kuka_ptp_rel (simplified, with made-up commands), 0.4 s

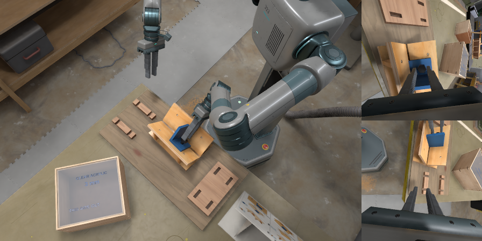R joints 105 47 -124 116 -96 35 -47, 601 -156 186, 25 43 -87, 84 35 41, 29. L joints 95 18 -135 131 -145 92 -120, 551 173 111, 66 26 -71, 65 28 71, 35. Torso joints 845. Base. Camera 772 588 1254, -18 -39 -90, -93 38 2

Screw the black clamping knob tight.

L: PTP_REL {A1 -11.84, A2 7.56, A3 14.80, A4 0.19, A5 -5.99, A6 8.27, A7 38.09}
